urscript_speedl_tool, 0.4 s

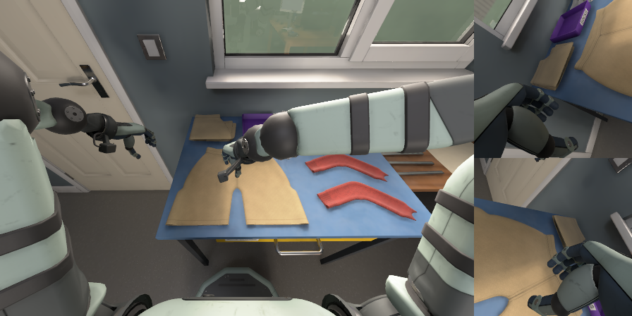R -14 382 295, 0 100 0, -49 0 87, 46, tips 13 11 105, 18 69 106, 3 69 105, -10 68 102. L -290 358 349, 0 100 0, -45 0 -89, 45, tips 13 -11 105, 18 -69 105, 3 -69 105, -10 -68 102. Base. Head 0 49. Camera 1329, 0 75 66, 100 0 0

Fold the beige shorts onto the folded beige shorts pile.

speedl(in_tool([0.125, -0.025, 0.033, 0.01, -0.01, -0.55]), a=5) # right
rq_move(129) # right
set_thumb([-0.001, 0.001, -0.002]) # right
set_index([0.000, -0.008, -0.001]) # right
set_middle([0.000, -0.008, 0.001]) # right
set_ring([0.000, 0.000, 0.000]) # right
speedl(in_tool([0.048, -0.129, 0.057, 0.00, 0.00, 0.50]), a=5) # left
rq_move(130) # left
set_thumb([-0.002, -0.003, 0.003]) # left
set_index([0.000, 0.008, 0.003]) # left
set_middle([0.000, 0.006, 0.001]) # left
set_ring([0.000, 0.000, 0.000]) # left
set_base([0.000, 0.000, 0.000])
set_head([0.00, 0.00])
